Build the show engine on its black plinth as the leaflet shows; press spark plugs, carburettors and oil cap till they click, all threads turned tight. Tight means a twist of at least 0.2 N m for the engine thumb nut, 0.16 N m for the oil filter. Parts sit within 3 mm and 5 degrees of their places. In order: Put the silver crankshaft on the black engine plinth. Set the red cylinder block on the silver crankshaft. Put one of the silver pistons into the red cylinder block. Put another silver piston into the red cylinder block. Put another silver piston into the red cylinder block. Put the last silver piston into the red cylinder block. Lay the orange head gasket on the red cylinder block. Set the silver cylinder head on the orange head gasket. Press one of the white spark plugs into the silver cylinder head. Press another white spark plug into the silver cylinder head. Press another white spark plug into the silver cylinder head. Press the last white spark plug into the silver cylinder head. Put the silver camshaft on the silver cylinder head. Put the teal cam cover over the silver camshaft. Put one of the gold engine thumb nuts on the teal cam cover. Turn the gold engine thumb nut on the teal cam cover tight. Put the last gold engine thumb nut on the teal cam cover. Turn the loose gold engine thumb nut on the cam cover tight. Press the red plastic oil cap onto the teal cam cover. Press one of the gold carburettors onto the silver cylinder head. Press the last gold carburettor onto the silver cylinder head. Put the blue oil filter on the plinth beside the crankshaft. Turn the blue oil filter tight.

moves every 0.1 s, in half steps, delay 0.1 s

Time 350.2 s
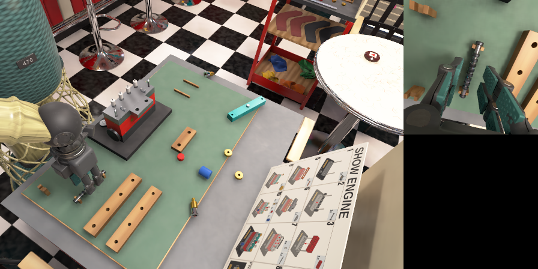C553 R442667332500600499587499450035e353541287

R498526501
R501518502
hold
hold
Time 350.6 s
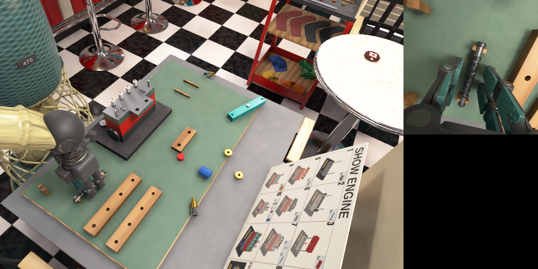C553 R442671333500600499587499450035e356542287

R498498501500500500465
R498500501
R500500500
hold
